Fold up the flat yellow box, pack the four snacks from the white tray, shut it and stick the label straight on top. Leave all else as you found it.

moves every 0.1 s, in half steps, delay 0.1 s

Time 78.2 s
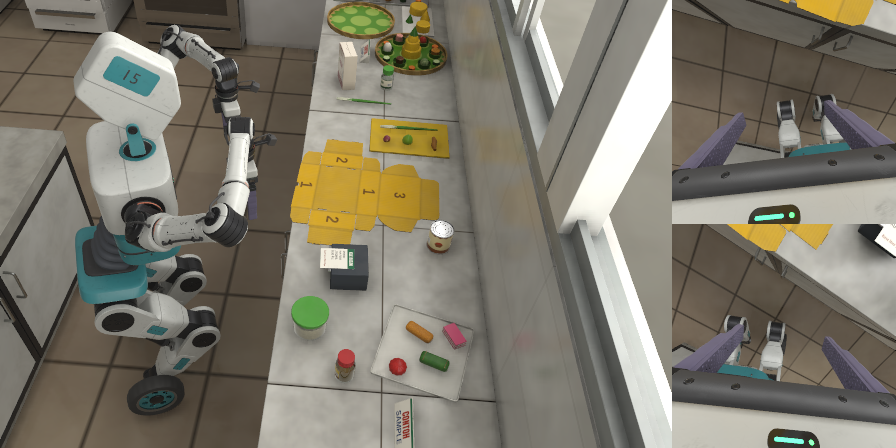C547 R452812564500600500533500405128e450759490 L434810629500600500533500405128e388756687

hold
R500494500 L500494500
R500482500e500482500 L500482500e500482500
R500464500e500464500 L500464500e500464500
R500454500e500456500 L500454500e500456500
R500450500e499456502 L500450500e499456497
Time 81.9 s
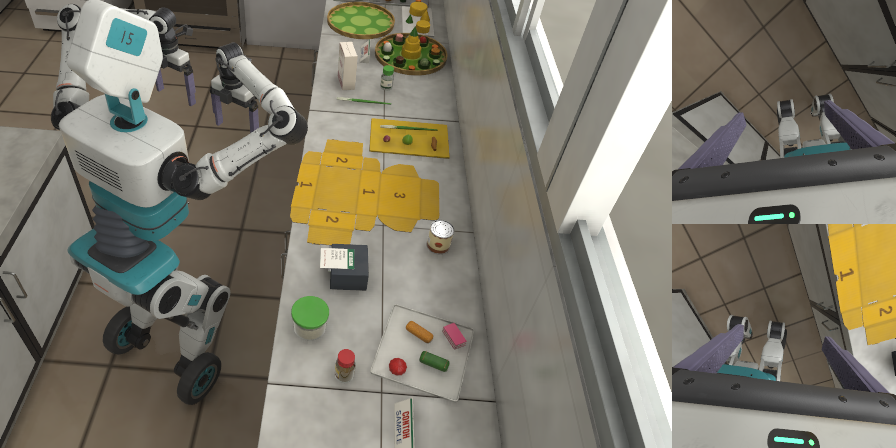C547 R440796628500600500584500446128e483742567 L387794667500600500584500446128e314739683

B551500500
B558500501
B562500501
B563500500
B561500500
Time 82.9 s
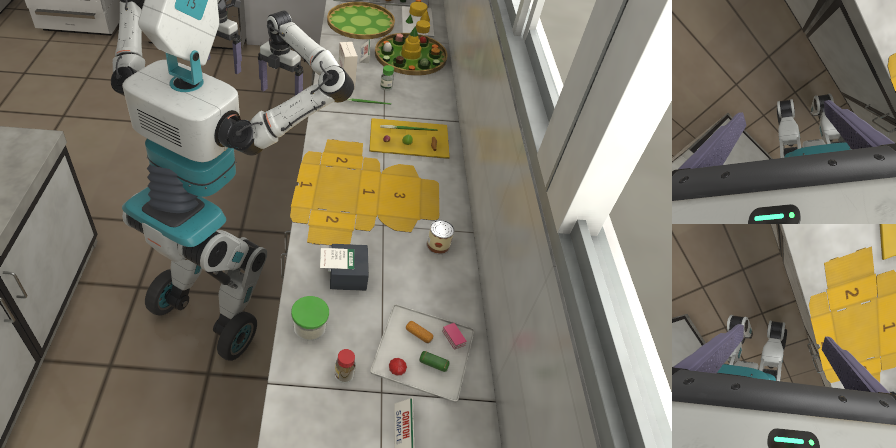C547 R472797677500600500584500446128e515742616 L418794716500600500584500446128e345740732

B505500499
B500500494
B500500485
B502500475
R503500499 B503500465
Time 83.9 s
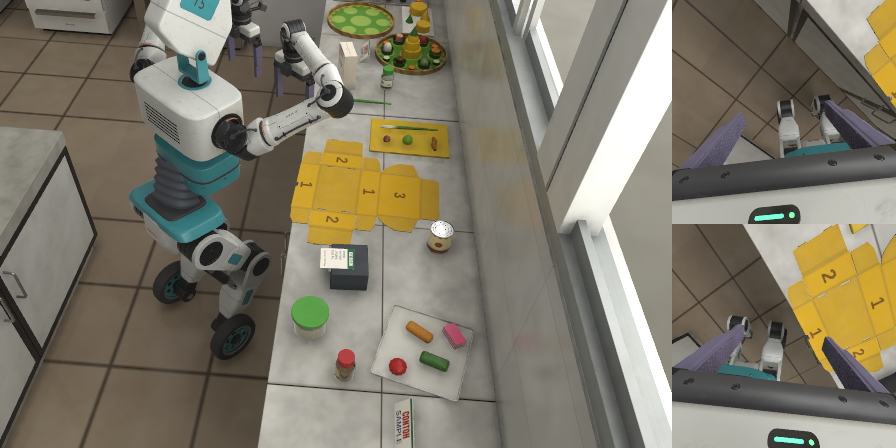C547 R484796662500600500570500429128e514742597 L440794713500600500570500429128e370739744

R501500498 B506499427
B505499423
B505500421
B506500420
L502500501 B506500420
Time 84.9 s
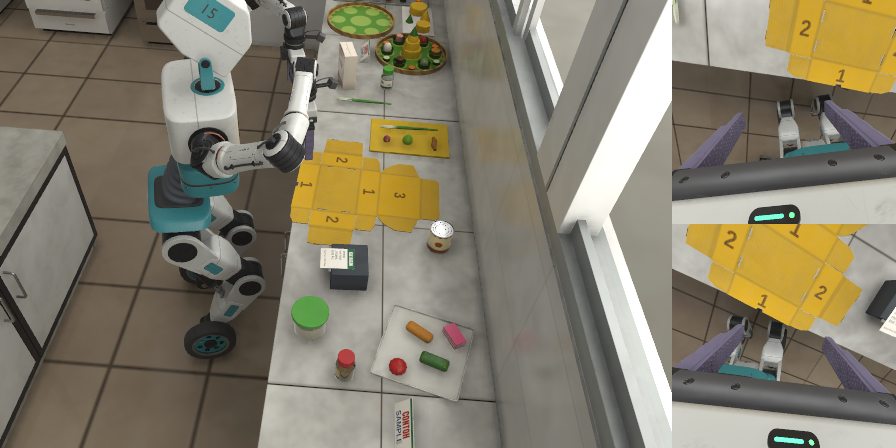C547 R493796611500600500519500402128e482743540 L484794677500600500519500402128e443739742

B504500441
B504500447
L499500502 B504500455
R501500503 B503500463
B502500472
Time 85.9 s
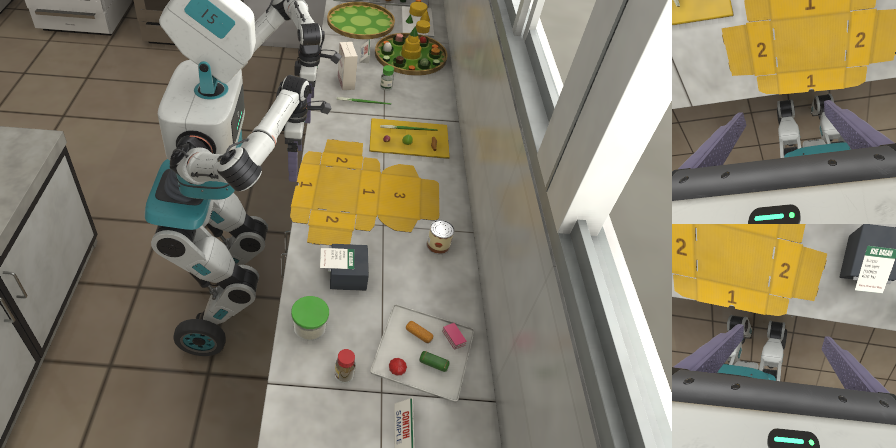C547 R487796589500600500494500400128e456743522 L495794656500600500494500400128e475739727

R500500500
hold
hold
R523530530513540499489 L506540521500502500462
R547560560527578499478 L511580541500504500460
R558574572534592503500e517520499 L514596550500504500460
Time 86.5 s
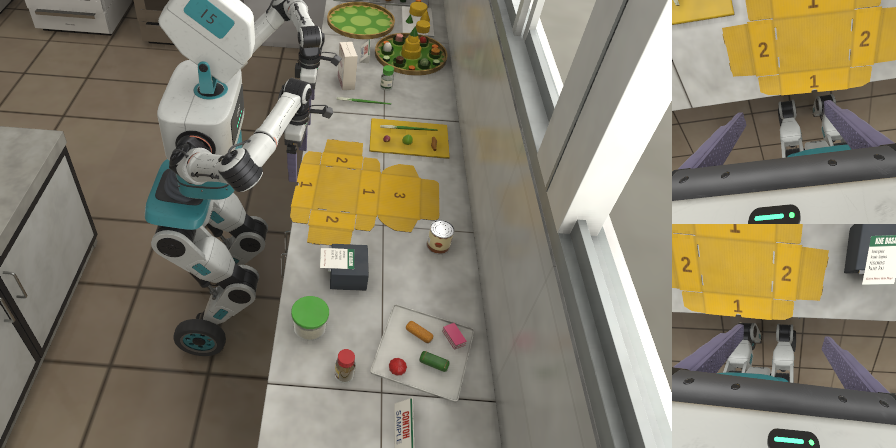C547 R490801594501600507474507404128e457743522 L496800658500600500493500400128e475741729

R558572572536592507470e518518502 L513594549
R556570571535592512500 L511594548500502500460
R556570571538590516489 L513594549500504500460
R558572572540588522500 L514594550500504500460e486546539
R558572572542586528500e533534515 L512592547500504500460
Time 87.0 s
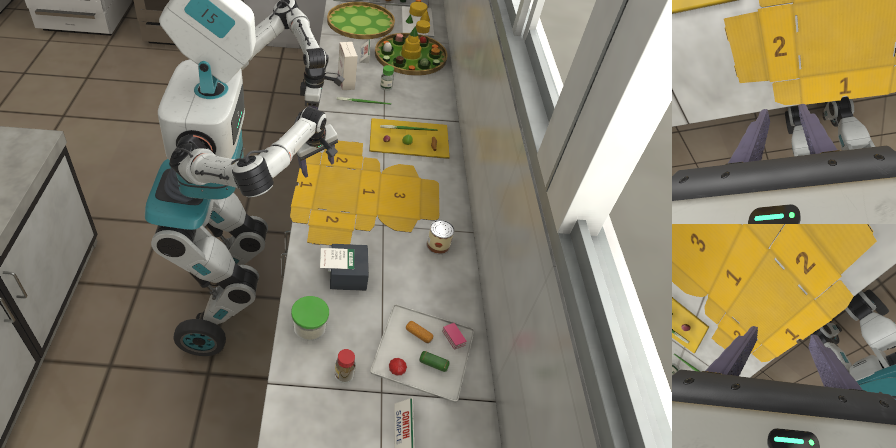C547 R506820613509593535410522463084e463749524 L499826672500600500489500401038e474756742

R558572572543584533500e535534519 L511594541500502500472
R555572568541574532500 L509594537
R548584558526546519500 L506580523
R538590544 L503560509
R521580526 L502538504
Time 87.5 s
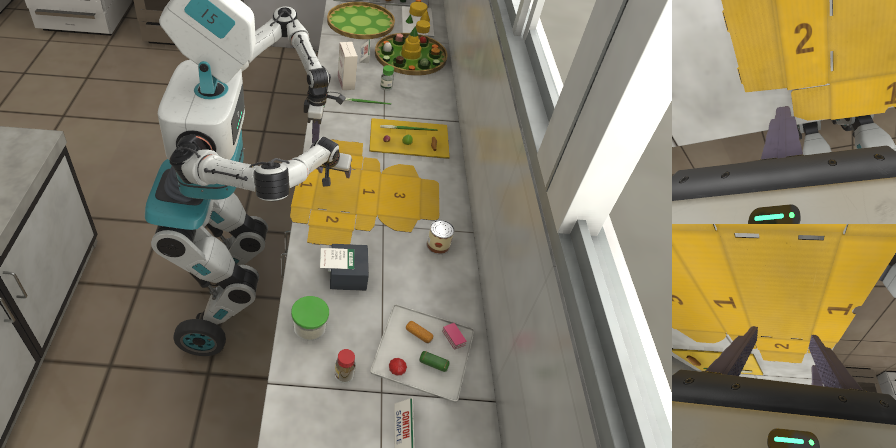C547 R520842631514582555403500525084e474760531 L502850681499600500488500401000e472768749

R508562510501500498500 L501522503
R502540501 L498508499
R501524498
R501516498
R500514500 L500500500
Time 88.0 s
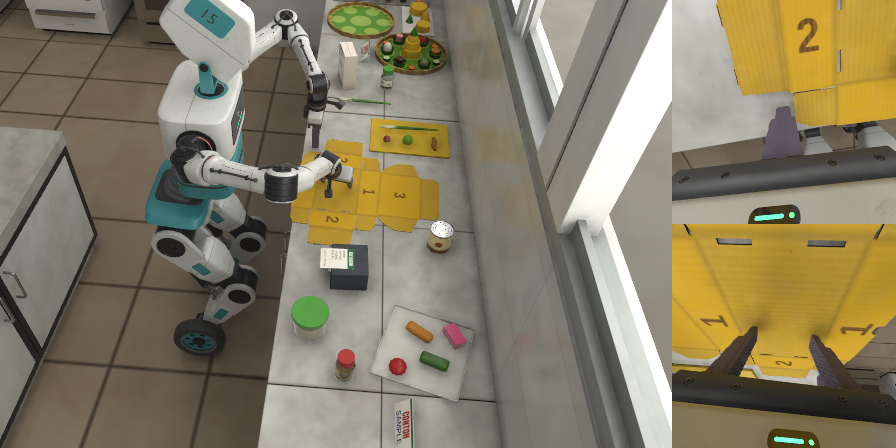C547 R522854633515582556403500525084e480767535 L502854682500600500488500401000e472770749

R500516500
R500520500
R500522500
hold
hold
hold
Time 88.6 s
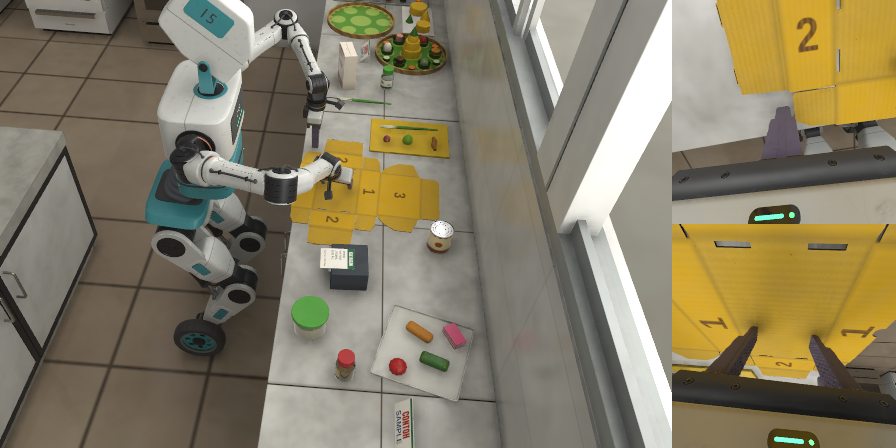C547 R522855633515581556403500525084e480769535 L501854682500600500488500401000e472770749

hold
L504500501
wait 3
R500520500 L503508499
R500518500 L504516498501500498500
L502518497
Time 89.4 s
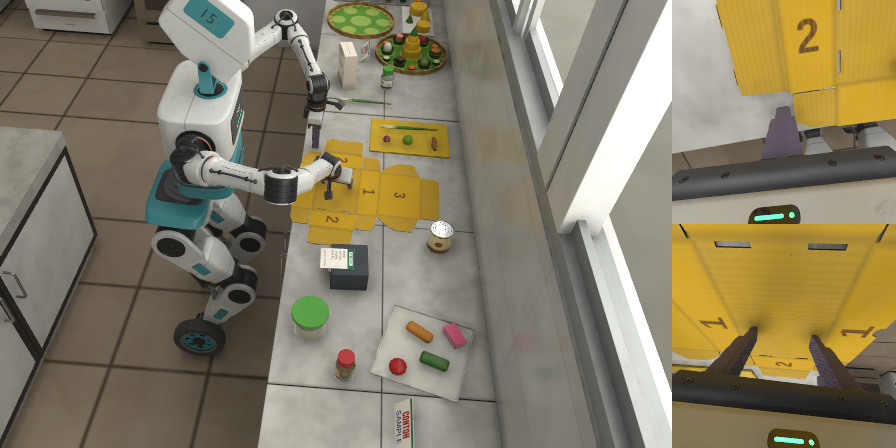C547 R522855633515581556403500525084e480769535 L502855681500600500488500401000e473771749

L499516497
L499512490
L499504483
hold
L500504493
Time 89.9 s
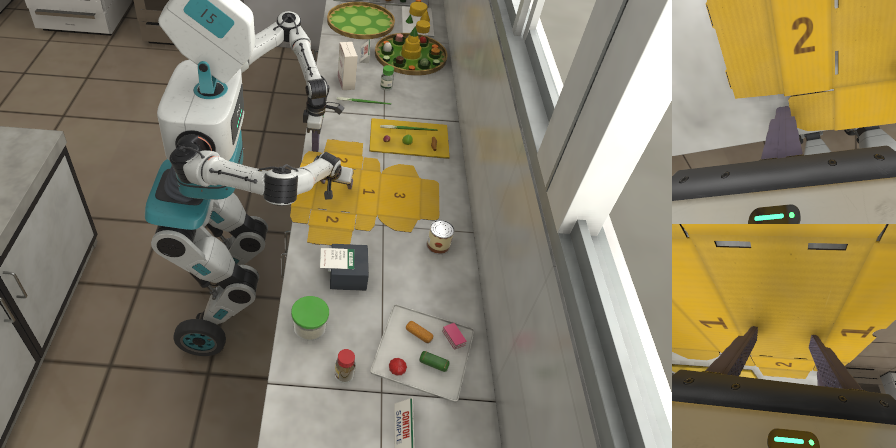C547 R522855633515581556403500525084e480769535 L502857680501600501488501401000e475772747

hold
hold
L501486491486500503500
L501470488473500504500
L501458484469500503500e454500539
L499458476472500503500
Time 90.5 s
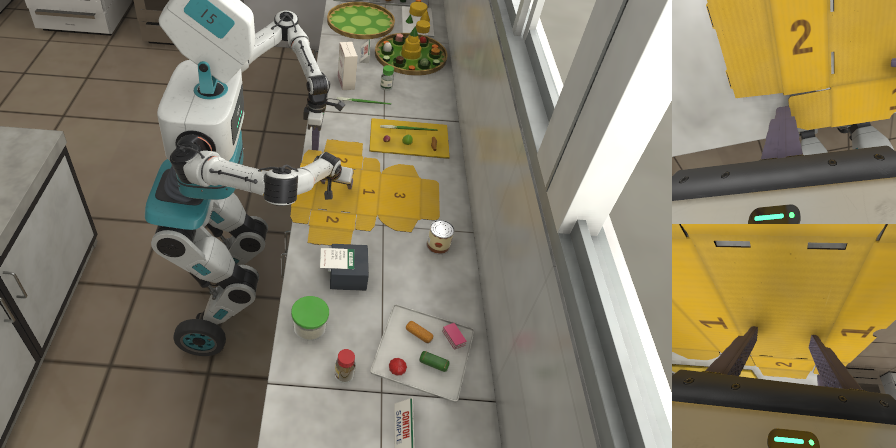C547 R522855633515581556403500525084e480769535 L501854679499600493489493401000e471772750

L498462467474500502500
L498466460477500502500
L498476453
L496488452494500501500
L494500443
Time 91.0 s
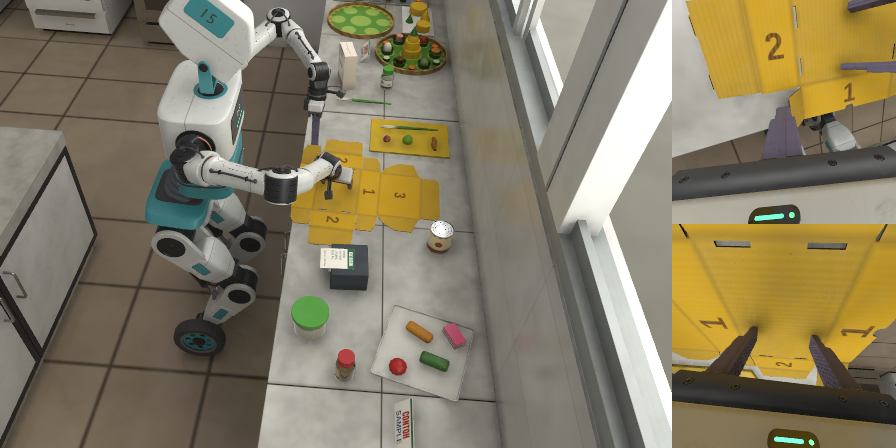C547 R522855633515581556403500525084e480769535 L501845671497596474489474404000e467772754

L494514436500500500500
L493528435511500498500e563480431
L495538439521500497500e573474409
L497546455526500498500
L498548470526500498500
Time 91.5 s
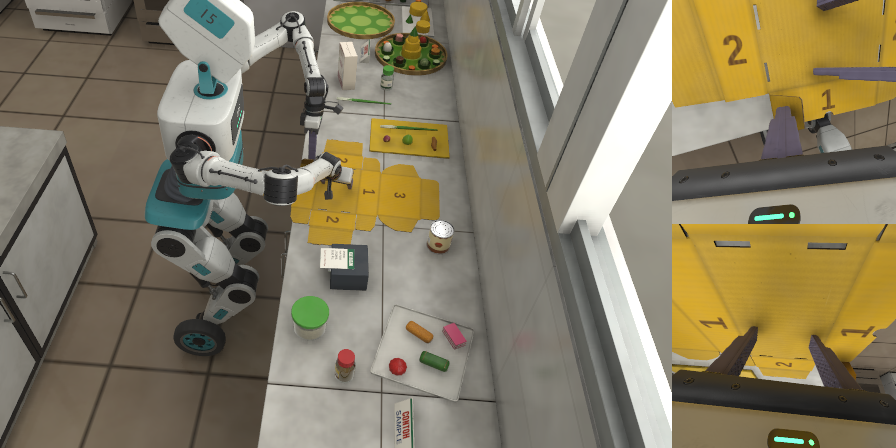C547 R522855633515581556403500525084e480769535 L499849654498598481488481402000e481767738

L499532487516500498500
L501504498
L505464518506500499500
L507426536513500499500
L508410546510500499500e469452528
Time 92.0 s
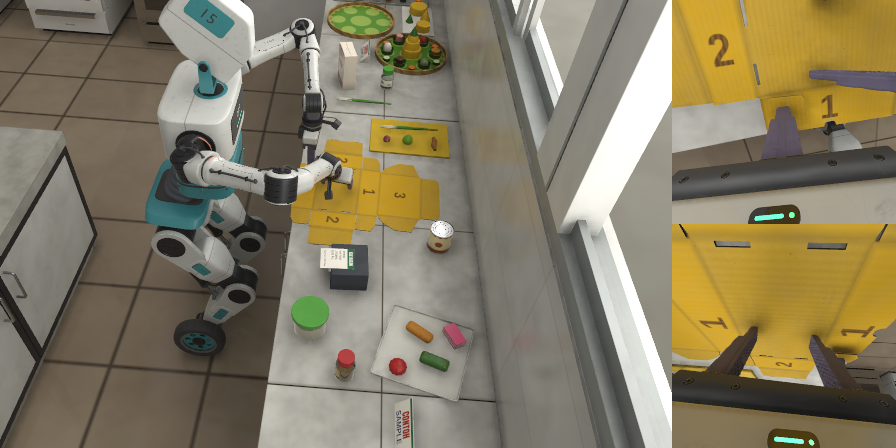C547 R522855633515581556403500525084e480769535 L498852652500600496488496401000e488765726

L514416550e462462542
L543450555e471490540
L576486556e484508528
L592506557
L597508553
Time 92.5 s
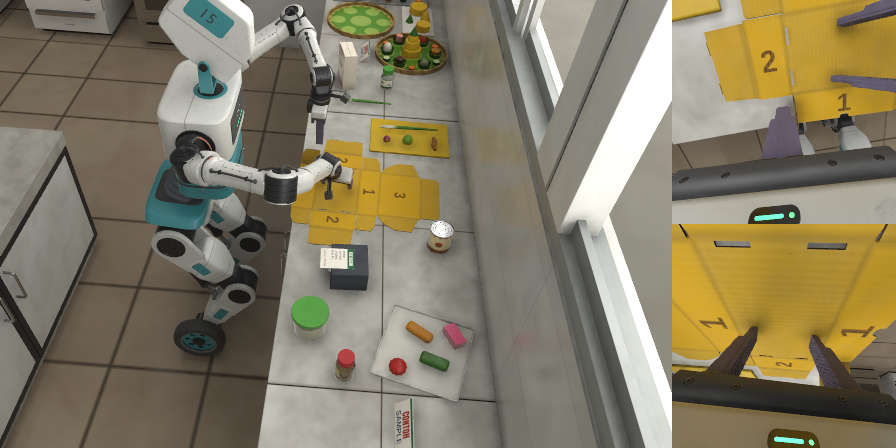C547 R522855633515581556403500525084e480769535 L508836666500600500488500401000e481759735

L599514542
L605520527
L608524512e536518454
L606528503e539516442
L599544499
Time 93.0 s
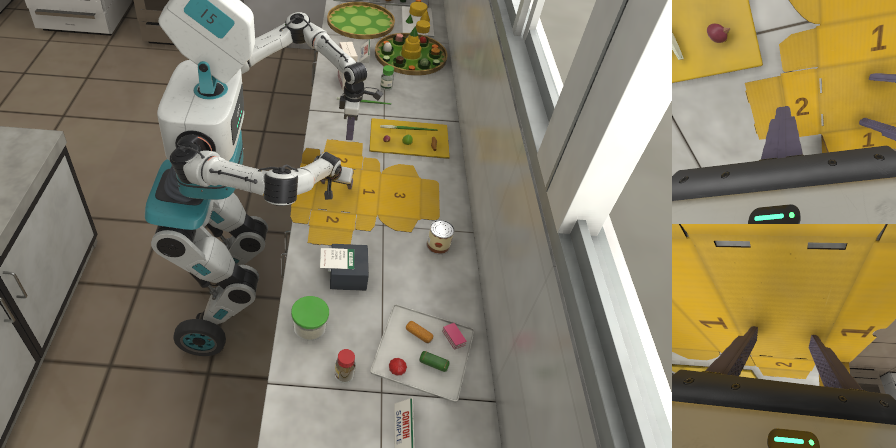C547 R522855633515581556403500525084e480769535 L535839675499600500488500401000e486765731

L588558498
L556562499
L526556498
L509542497
L504528498
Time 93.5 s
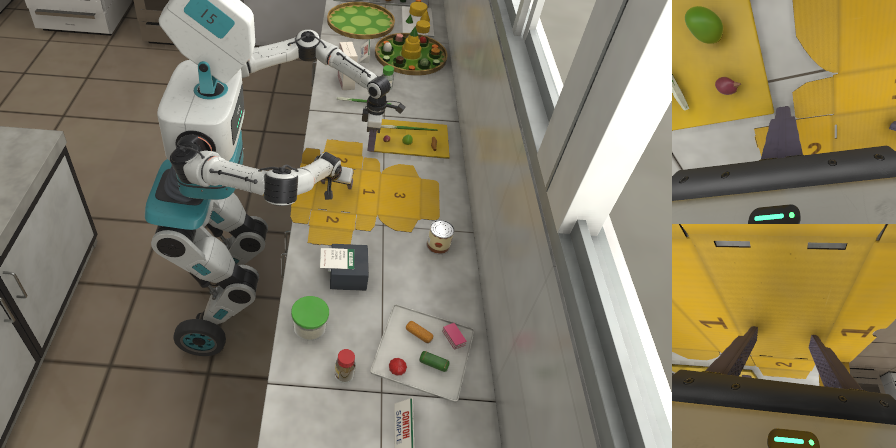C547 R522855633515581556403500525084e480769535 L553853675499600500488500401000e493774719

L503520499
L501518498
L501512488
L499504483
L500502486
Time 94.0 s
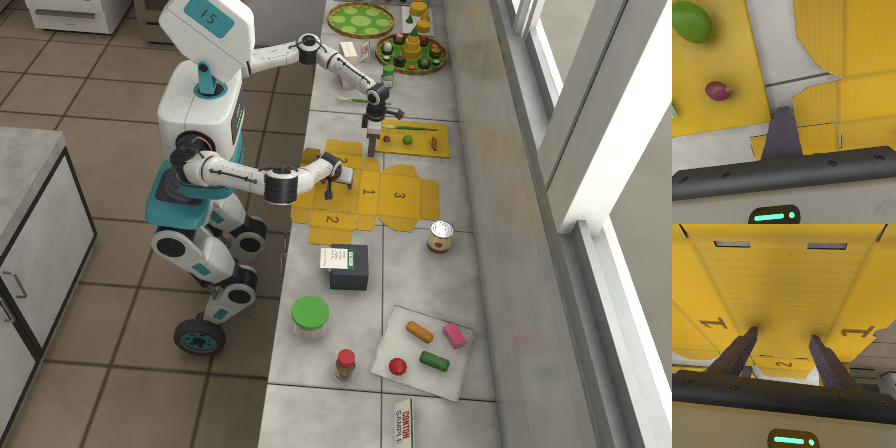C547 R522855633515581556403500525084e480769535 L553858674500600500488500401000e494776718

hold
hold
L500486493487500501500e494494516
L501468488476500503500e488492528
L499458483471502504500e486494532
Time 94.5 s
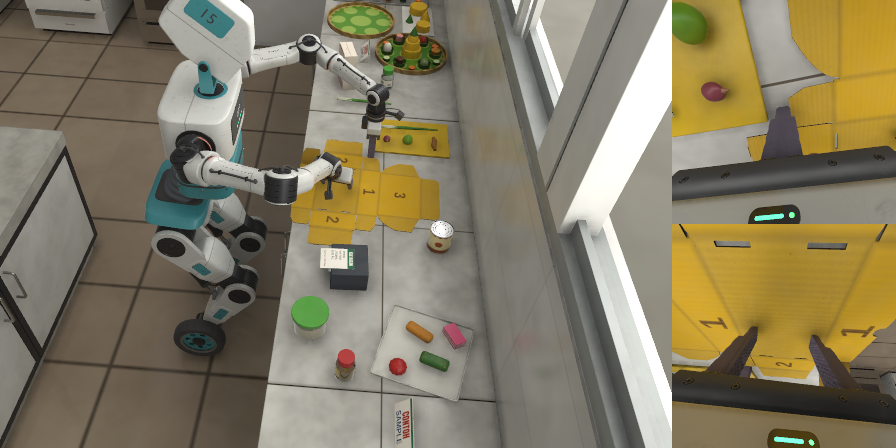C547 R522855633515581556403500525084e480769535 L553857673500600498489498401000e493776719

L498458474471502504500
L496462466474500502500
L495468461479500503500
L495478453
L496490452494500501500
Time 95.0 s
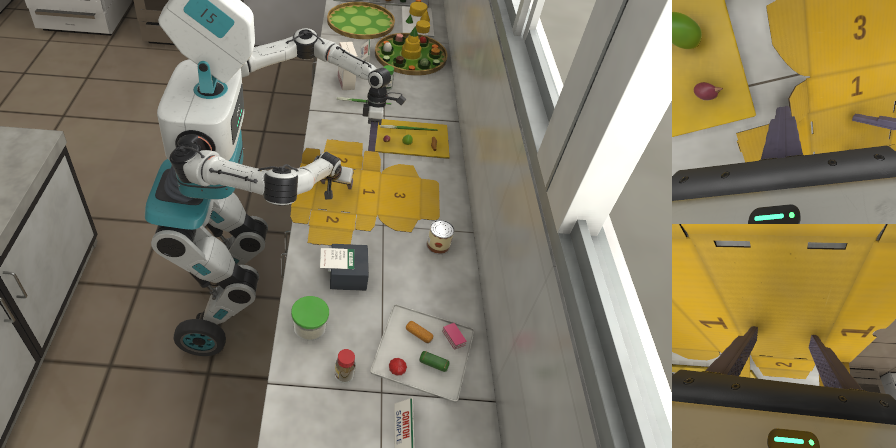C547 R522855633515581556403500525084e480769535 L552845667497597475489475404000e491775725

L496502442
L494514436502500501500
L493528435513500499500e519496443
L494538441521500497500e520490427
Re505496511 L497546455526500498500
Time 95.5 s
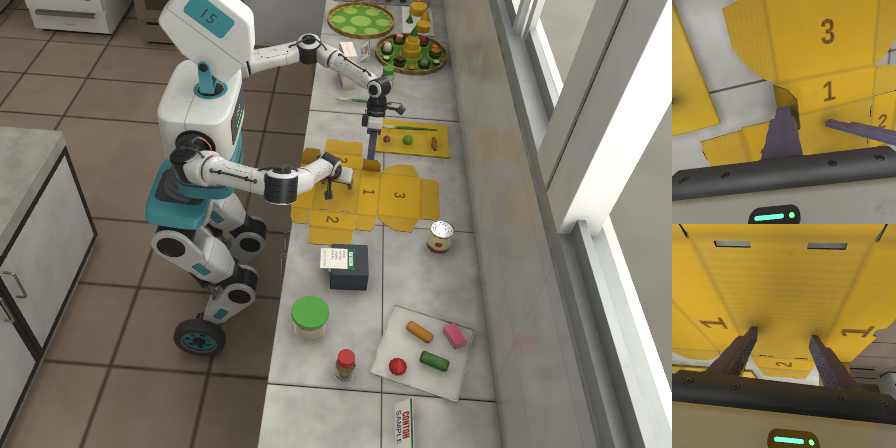C547 R522855633515581556403500525084e480769535 L550847651497597477489477403000e495775715

L498548470524500497500
L500532486514500497500
L503508499506500499500
L506464521508500498500
L506428538513500499500
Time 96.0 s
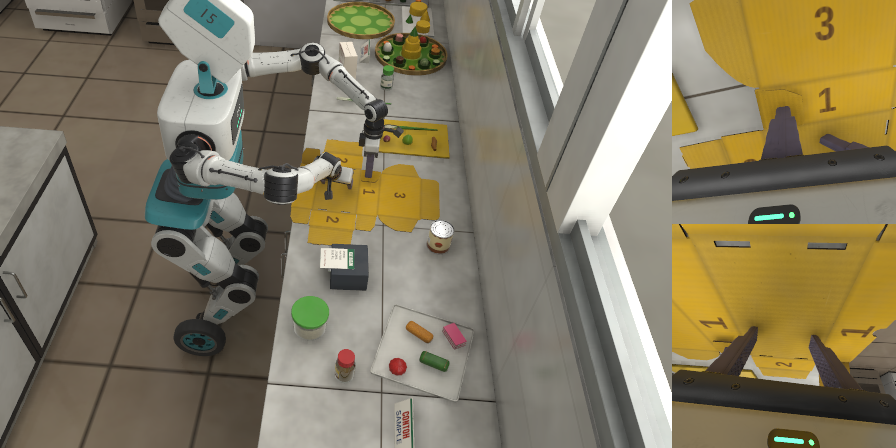C547 R522855633515581556403500525084e480768536 L549855644499600494488494401000e497775701

L506410545510500499500
L506416545
L504448529
hold
hold
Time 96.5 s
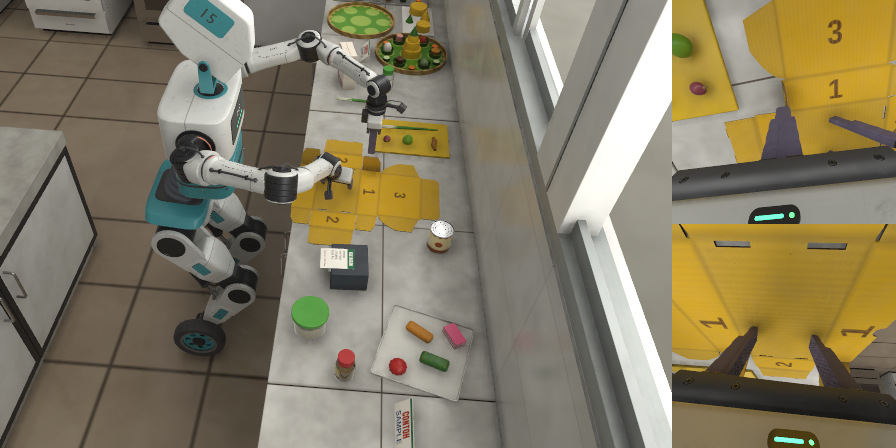C547 R522855633515581556403500525084e480768536 L550835654501600500488500401000e495765705

hold
hold
hold
hold
L502504501
